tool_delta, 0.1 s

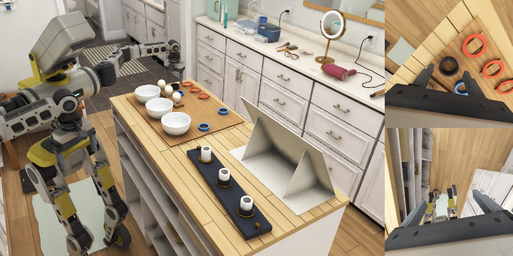R -370 670 842, 0 100 0, -61 0 -79, 110. L -102 824 1750, 0 100 0, 90 0 -44, 70. Base. Camera 881, 0 55 83, 100 0 0

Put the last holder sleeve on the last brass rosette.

R500500500 L499500519500500500500 B500500500
